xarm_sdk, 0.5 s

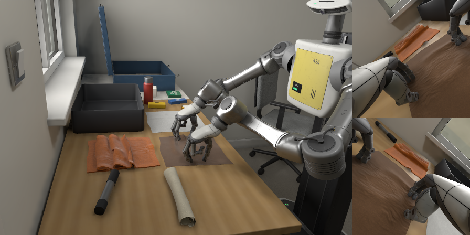R 610 -105 16, 1 1 -100, 100 2 1, 38, tips 14 24 134, 26 79 136, 7 77 136, -11 43 71. L 616 93 16, 1 0 -100, -100 7 -1, 36, tips 14 -24 134, 26 -77 136, 7 -76 135, -11 -44 71. Base. Camera 953 1004 551, -24 -90 -36, -97 24 5
right.set_servo_cartesian([610.2, -105.5, 16.4, 179.6, -0.4, 91.1])
right.set_gripper_position(309)
right.move_thumb(14.2, 23.8, 134.0)
right.move_index(25.6, 78.6, 136.1)
right.move_middle(6.9, 76.8, 135.6)
right.move_ring(-10.8, 43.3, 71.2)
left.set_servo_cartesian([616.1, 93.0, 16.4, -179.6, -0.2, -94.2])
left.set_gripper_position(299)
left.move_thumb(14.2, -24.1, 134.0)
left.move_index(25.9, -77.0, 136.0)
left.move_middle(6.5, -76.4, 135.4)
left.move_ring(-10.7, -43.6, 71.4)
base.move(0.0, 0.0, 0.0)

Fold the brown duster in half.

right.set_servo_cartesian([610.8, -105.6, 16.6, 180.2, -0.1, 91.0])
right.set_gripper_position(243)
right.move_thumb(14.8, 31.3, 133.0)
right.move_index(25.4, 75.0, 134.7)
right.move_middle(7.0, 74.5, 134.3)
right.move_ring(-10.8, 43.3, 69.3)
left.set_servo_cartesian([616.1, 93.2, 16.6, -180.0, -0.1, -94.2])
left.set_gripper_position(282)
left.move_thumb(14.2, -25.1, 134.1)
left.move_index(25.8, -76.0, 135.7)
left.move_middle(6.6, -75.4, 135.4)
left.move_ring(-10.7, -43.6, 71.5)
